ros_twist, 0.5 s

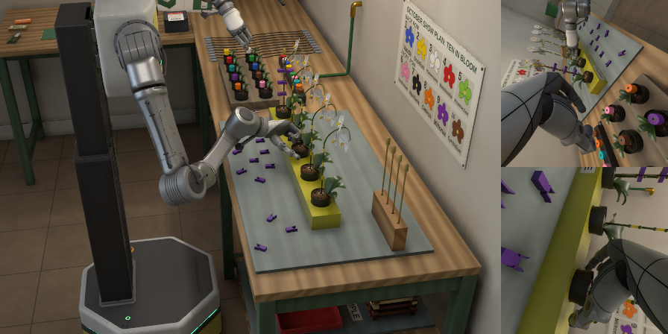R 555 -173 77, 70 -45 -55, 54 84 0, 55, tips 11 2 134, 16 99 136, 7 47 79, -11 43 70. L 463 378 220, 50 4 -87, -8 100 0, 13, tips 16 -30 123, 18 -71 124, 7 -47 80, -11 -44 71. Base. Camera 133 -1901 1163, 12 83 -54, 99 -16 -2

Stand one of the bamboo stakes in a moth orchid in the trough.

right_twist: {linear: {x: -0.081, y: 0.047, z: 0.030}, angular: {x: 0.00, y: 0.00, z: 0.00}}
right_gripper: {position: 0.055}
right_thumb: {thumb_x: 0.000, thumb_y: 0.000, thumb_z: 0.000}
right_index: {index_x: 0.000, index_y: 0.000, index_z: 0.000}
right_middle: {middle_x: 0.000, middle_y: 0.000, middle_z: 0.000}
right_ring: {ring_x: 0.000, ring_y: 0.000, ring_z: 0.002}
left_twist: {linear: {x: -0.001, y: 0.000, z: 0.000}, angular: {x: 0.00, y: 0.00, z: 0.00}}
left_gripper: {position: 0.012}
left_thumb: {thumb_x: 0.000, thumb_y: 0.000, thumb_z: 0.000}
left_index: {index_x: 0.000, index_y: 0.000, index_z: 0.000}
left_middle: {middle_x: 0.000, middle_y: 0.000, middle_z: 0.000}
left_ring: {ring_x: 0.000, ring_y: 0.000, ring_z: 0.000}
cmd_vel: {linear: {x: 0.000, y: 0.000}, angular: {z: 0.000}}
